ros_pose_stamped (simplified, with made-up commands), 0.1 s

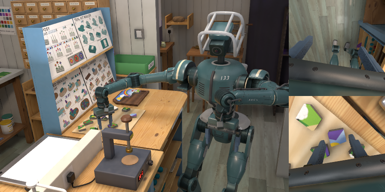R 449 -517 59, 0 0 -100, 92 -39 0, 55. L 537 215 211, 0 0 -100, 0 -100 0, 110. Base. Camera 1554 583 886, -74 -54 -39, -57 82 -5
right_pose: {position: {x: 0.4493, y: -0.5172, z: 0.0589}, orientation: {x: -0.833, y: -0.553, z: -0.001, w: 0.000}}
right_gripper: {position: 0.0553}
left_pose: {position: {x: 0.5372, y: 0.2152, z: 0.2108}, orientation: {x: 1.000, y: 0.001, z: 0.000, w: 0.000}}
left_gripper: {position: 0.1100}
base: {forward: 0.0000, left: 0.0000, turn_left: 0.000}

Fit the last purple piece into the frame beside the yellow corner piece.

right_pose: {position: {x: 0.4486, y: -0.5187, z: 0.0509}, orientation: {x: -0.834, y: -0.552, z: -0.001, w: 0.000}}
base: {forward: -0.0001, left: 0.0000, turn_left: 0.000}
